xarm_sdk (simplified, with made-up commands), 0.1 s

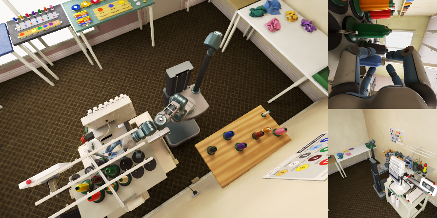R 258 -692 407, 10 -97 -20, -66 -22 72, 48, tips 0 -39 157, 26 0 153, 0 28 154, -40 0 157. Base. Camera 480 -475 1338, -33 18 -93, 45 89 1
arm.set_servo_cartesian([258.4, -692.3, 406.7, 105.8, -42.0, -4.8])
arm.set_gripper_position(254)
arm.move_thumb(0.0, -38.6, 156.9)
arm.move_index(26.1, 0.0, 153.1)
arm.move_middle(0.0, 28.3, 153.9)
arm.move_ring(-39.8, 0.0, 157.2)
base.move(0.0, 0.0, 0.0)

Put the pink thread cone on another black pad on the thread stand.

arm.set_gripper_position(293)
arm.move_thumb(0.0, -38.8, 156.8)
arm.move_index(36.1, 0.0, 156.1)
arm.move_middle(0.0, 36.3, 155.9)
arm.move_ring(-37.9, 0.0, 157.1)
